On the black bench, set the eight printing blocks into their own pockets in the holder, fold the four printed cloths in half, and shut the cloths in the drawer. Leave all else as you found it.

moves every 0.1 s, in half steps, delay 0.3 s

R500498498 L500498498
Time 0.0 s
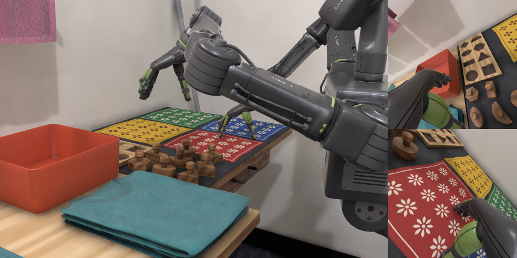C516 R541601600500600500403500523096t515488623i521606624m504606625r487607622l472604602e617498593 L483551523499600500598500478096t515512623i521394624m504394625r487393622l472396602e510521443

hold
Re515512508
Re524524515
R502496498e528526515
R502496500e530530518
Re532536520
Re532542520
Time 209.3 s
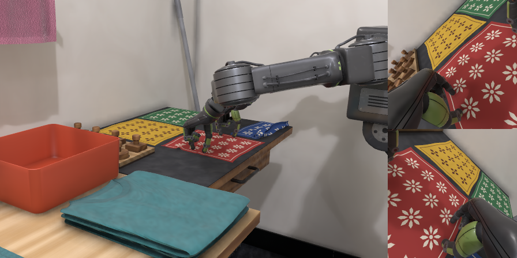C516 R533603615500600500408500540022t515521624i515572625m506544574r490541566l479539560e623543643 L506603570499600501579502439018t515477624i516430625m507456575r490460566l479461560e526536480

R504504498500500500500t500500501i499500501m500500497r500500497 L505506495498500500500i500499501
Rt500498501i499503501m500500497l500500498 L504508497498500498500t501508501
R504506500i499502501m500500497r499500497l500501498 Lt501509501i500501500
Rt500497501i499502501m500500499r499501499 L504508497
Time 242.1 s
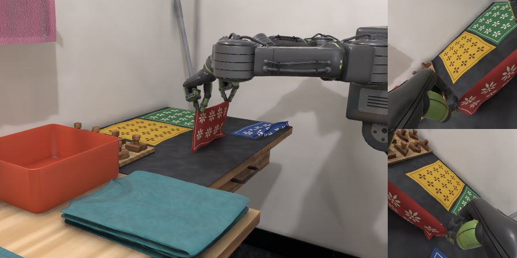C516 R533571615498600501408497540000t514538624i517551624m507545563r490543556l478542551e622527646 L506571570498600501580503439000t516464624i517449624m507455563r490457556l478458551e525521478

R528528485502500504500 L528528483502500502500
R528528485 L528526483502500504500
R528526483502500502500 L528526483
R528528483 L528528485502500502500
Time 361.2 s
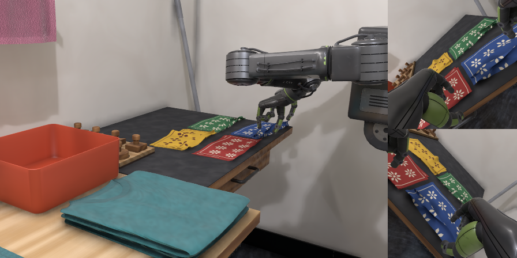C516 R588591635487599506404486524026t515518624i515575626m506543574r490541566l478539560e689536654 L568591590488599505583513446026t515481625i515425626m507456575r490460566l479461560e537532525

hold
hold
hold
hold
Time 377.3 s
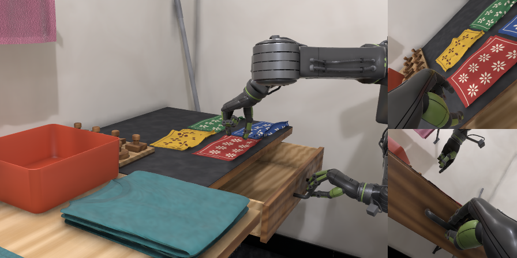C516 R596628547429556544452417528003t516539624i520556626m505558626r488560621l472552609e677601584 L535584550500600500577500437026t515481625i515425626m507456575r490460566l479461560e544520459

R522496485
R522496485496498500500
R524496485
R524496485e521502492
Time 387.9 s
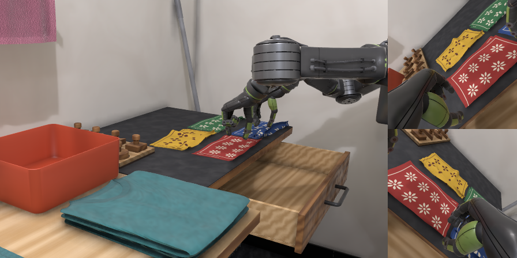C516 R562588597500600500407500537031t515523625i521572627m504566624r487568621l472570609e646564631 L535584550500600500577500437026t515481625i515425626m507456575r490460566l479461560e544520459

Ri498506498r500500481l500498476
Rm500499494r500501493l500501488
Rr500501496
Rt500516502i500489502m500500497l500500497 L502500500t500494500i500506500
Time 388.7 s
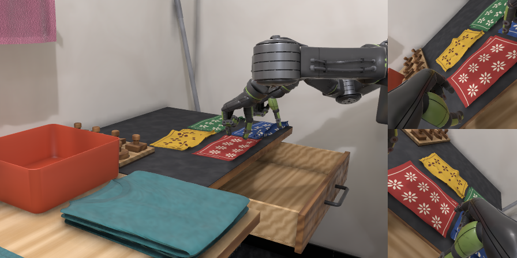C516 R562588597500600500407500537066t515492624i515603625m506544575r490540567l479539560e646564631 L535584550500600500577501437024t515480625i515426626m507456575r490460566l479461560e544520459

R502508502t500509499i500490499 L502512502500498502500t500491498i501510498m500500498r500500498l500499498
R502508502t500510500i500488500 L502512502t500498500i500501500m499500500r500500499l501500500
R500510502t500510500i500487500 L502512502i500498501r500500501
R500510502500502502500t500509500i500488500 L502512502502500502500t500503501m500500501r500500501l500500501
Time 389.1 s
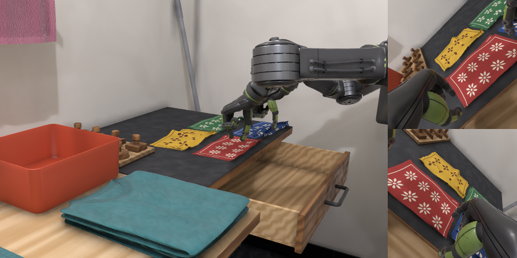C516 R562590597500600501407499537042t515508625i515586625m506544575r490540566l478539560e646564630 L535586550500600500577500437013t515473625i515435626m507456574r490460566l479461560e544521460

R500510502t500509500i500491500 L502512500
R500510502502500502500t500508500i500496500 L502512500
R500510502t500503500i499497500 L500512502500498502500
R500510502i499500500 L500514502
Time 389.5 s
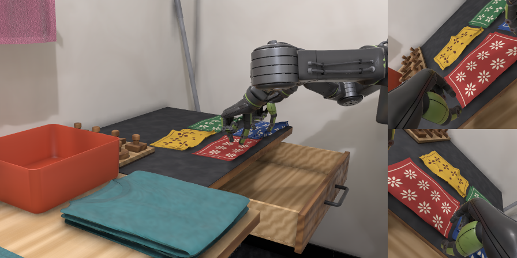C516 R561592598499600501407498537022t515520625i515571625m506543574r490540566l478539560e647565630 L535590551498600501578502437010t515471624i515436626m506456574r490460566l479461560e543523461

R502508502500502502500t500504499i500494499m500500499r500500499l501500499 L502512502
R502508502t500501500i500499500m501500500 L502512502502500500500
R500508500t501507499i501494499m500500499 L502512502
R500510500502500502500t500499500i500501500m500500501 L502512500500498502500
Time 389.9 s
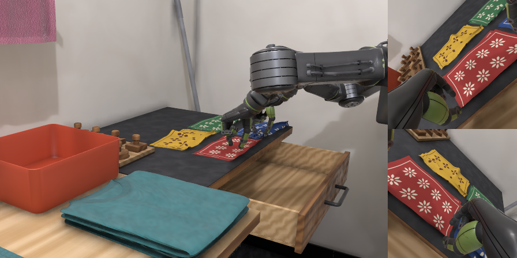C516 R561595598498600502407497537014t515526625i515567625m506543574r490540566l478539560e648567630 L534593551497600501578502438011t515472625i515435626m506456574r490460566l478461560e543525462

R500510502t500499500r500500501 L502512502500498502500
R500510504 L502512502
R500508502500502500500 L502512502
R500508500 L502512502502500502500
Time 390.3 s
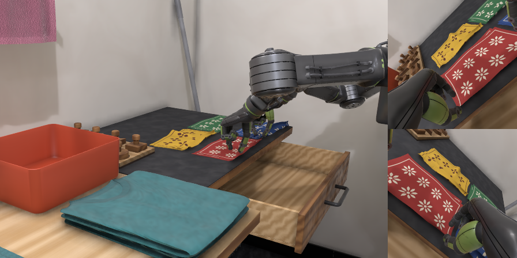C516 R561597598497600502408496538007t516531624i516562625m506543574r490540566l479539559e649568629 L534596552497600501579503438011t515472625i515435626m506456574r490460566l478461560e543527463

R500508500502500502500 L502510500
R500506500502500502500 L502508500
R502504502 L500504502500498500500
L502502500
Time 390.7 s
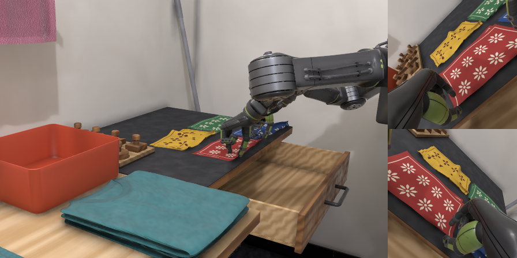C516 R560600599496600502408496539011t515528624i515565625m506543575r490540566l479539559e649569629 L534599552496600502579504439011t515472625i515435626m506456574r490460566l478461560e543529464

hold
L502498500
hold
hold
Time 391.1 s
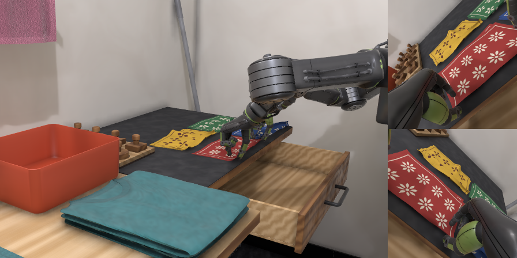C516 R560601599496600503408495539011t515528624i515565625m506543575r490540566l479539559e650569629 L534601552496600502579504439011t515472625i515435626m506456574r490460566l478461560e543530464

R502500500 L502500500
R502506500 L502504500
R502510500 L502508500
R502508500 L502508500
R502506500 L502506498
R502506500
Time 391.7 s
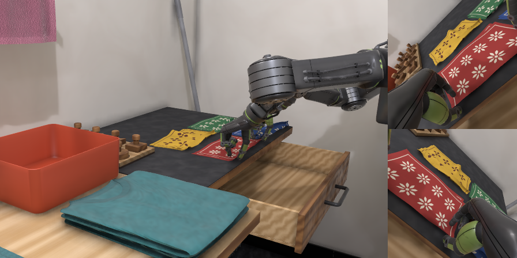C516 R560602599496600503408495539011t515528624i515565625m506543575r490540566l479539559e650570628 L534602552496600502579504439011t515472625i515435626m506456574r490460566l478461560e543530464

R502504500
R502502500 L500502500i499499499
Rt500500501
hold
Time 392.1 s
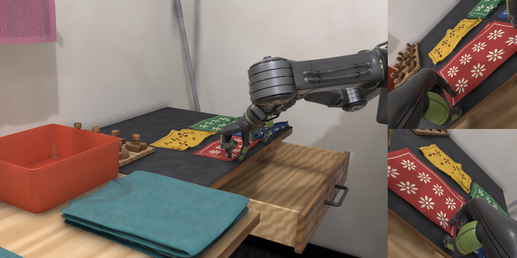C516 R560603599495600503408494539011t515528624i515565625m506543575r490540566l479539559e650570628 L534603552496600502579505439010t515471624i515435626m506456574r490460566l478461560e543531464

hold
R502502500
Li500500501
hold
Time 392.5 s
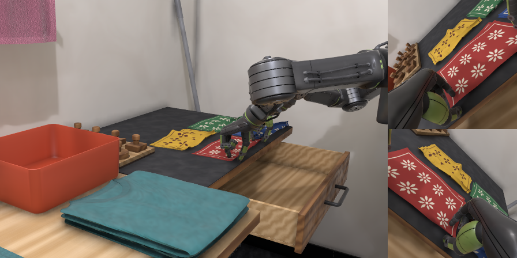C516 R560603599496600503408495539010t515529625i515565625m506543575r490540566l479539559e650570628 L534603552496600502579504439011t515472624i515435625m506456574r490460566l478461560e543531464

hold
R502502500498500498500
R500502500497500496500 L502500500498500498500
R500500500497500496500t500499500 L502500500497500496500
hold
R502500500 L502500498i500499500
hold
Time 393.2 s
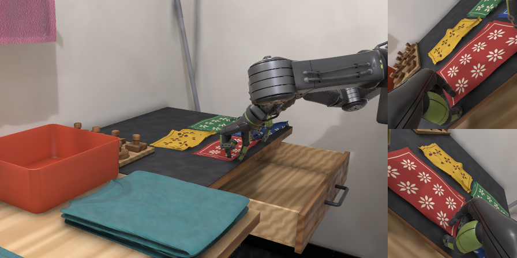C516 R560603599497600501408497539010t515529625i515565625m506543575r490540566l479539559e650570628 L534603552497600502580503439011t515472625i515435626m506456574r490460566l478461560e543531465

Ri499501501
Rt500499499
Li500499500
Li500499499
Rt500500501i500502500
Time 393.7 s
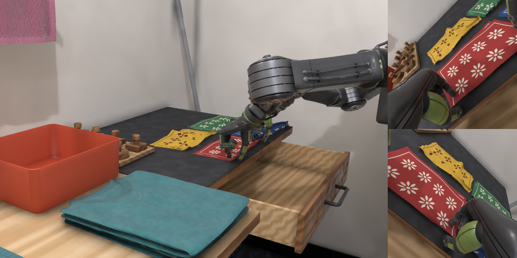C516 R560603599498600501408498539011t515528625i515564625m506543575r490540566l479539559e649570628 L534603552498600501579502439011t515472625i515435626m506456574r490460566l478461560e543530465

Rt500503501i500495500 L502498500t500494500i500504500
R498500502t500504500 L498498504i500502501
R496500503500500498500t500506500i500495500 L495498505t500494500i500503501
R496500503497500494500t500505500i501493500 L496498503497500496500t500495500i500505500
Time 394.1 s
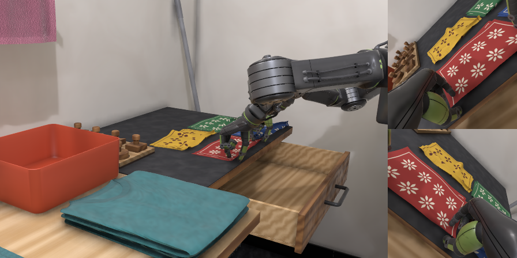C516 R560603599498600501408498539011t515528624i515564625m506543575r490540566l479539559e649570628 L534603552498600501580502439011t515472625i515434625m506456574r490460566l478461560e543530465

R496500503493500489500t500505500i501494500 L495498505495500491500t500495500i500504500
R494500503491500487500t500505500i501493500 L495498505493500487500t500495500i501505500
R494502503492500485500t500505500i501492499 L495500505492500485500t500494499i501505500
R494502503490500483500t500505500i501493498 L493500505490500485500t500493499i501505500
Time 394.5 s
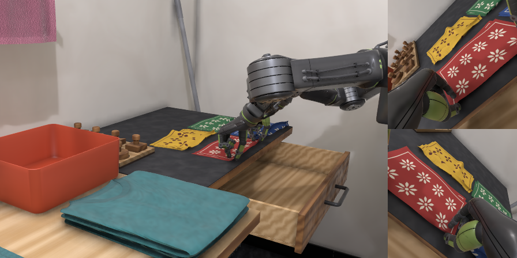C516 R559602600501600499408501539002t515534625i516558626m506543575r490540566l479539559e648569628 L533603553500600499580499439001t515465625i516440626m506456574r490460566l478461560e543530466

R496502502490500485500t500506500i501493498 L498500504490500485500t500493500i501505500
R498500502493500487500t500505499i500498499 L500500504491500487500t500499500i501505500
R498500502495500491500t501510497i501492498m500500499r500500499 L500502502495502491500t500499499i501506499
R498500502497500496500t501517494i502487495m500500497r500500497l500500498 L500502502498502496500i501507498
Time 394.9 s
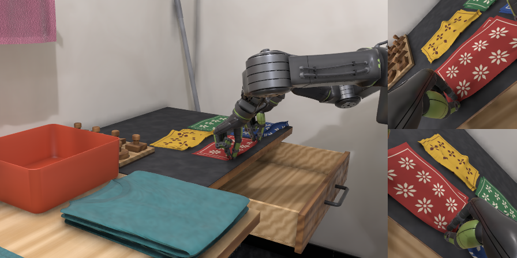C516 R557602600512599493409514538000t515536626i517552626m506543575r490540566l479539559e644567627 L531602554511599493579487440000t515460625i516445626m506456574r490460566l478461560e542528469

R500498500498500498500t502521493i503484493 L502500500498500498500t500489497i501507498m500500499r500500499
Rm500500497r500500497l501500497 Lt501483495i502511496m500500497r500500497l501500497
Rm500500497r500500497 Lt501479493i502515494
Rm500500497r500500497l501501497 Lm500500497r500500497
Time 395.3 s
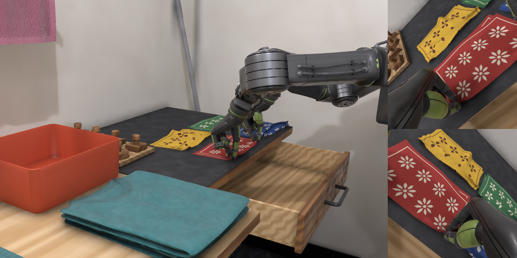C516 R557602601518598490410521538000t515536626i517550625m506544573r490540564l479539558e641565626 L531603554517598490578480440000t515463626i517448626m506456574r490460566l478461560e542527471

Rm500500497r500500497 Lm500500497r500500497l501500497
Rm500500497r500500497l500500498 Lm500500497r500500497
Rm500500497r500501497l500500498 Lm500500497r500500497l500500498
Rt502522492i504481492m500500497 Lt502478492i504518492m500500497r500500497l500500498
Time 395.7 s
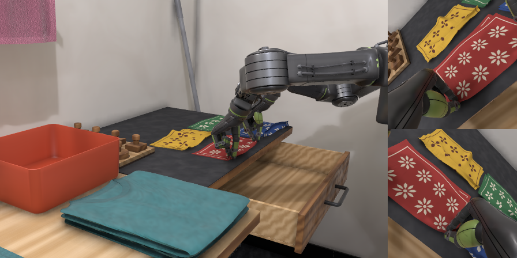C516 R557602601518598489410521538000t515537626i517550625m506544569r490540561l479540555e641565626 L531602554517598489578480440000t515461626i516447626m506456571r490460563l479461557e542527471

R502498500t502523492m500500497l500501498 L502498500i504519492m500500497l500500498
R502496500r499501499 L502496498m500500497r500499498l500499498
R502492500m500501498r499501499l500501499 L500494498m500500497
R502490500i504481491 L500490500m500499498r500499499l500499499
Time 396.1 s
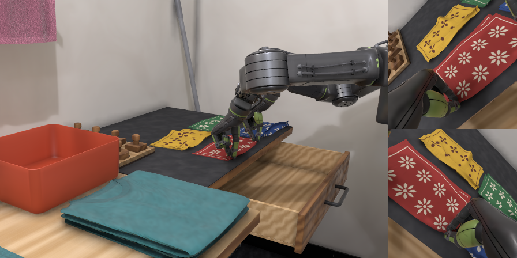C516 R557602601518598490410521538000t515537626i517550625m506544565r491541558l479540552e641565626 L531602554517598489578480440000t515461625i516447626m506456567r490460559l479461554e542527471

R502490500m500501499r500501499l500501499 L502488500r499499499l500499499
R502488500 L502488500m500499499
R502486500i504480491r500501499 L502486500r500499499l500499499
R502484500r500501499 L502482500r500498499
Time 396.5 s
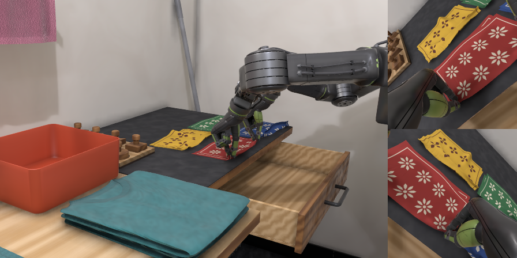C516 R557601601518598490410521538000t515538626i517551625m506545563r490541557l478541551e640565626 L531601554517598489578480440000t515461625i516447626m506455563r490459557l479459552e542526471

R502482500 L502482500
R502484498 L502486500
hold
L502496500
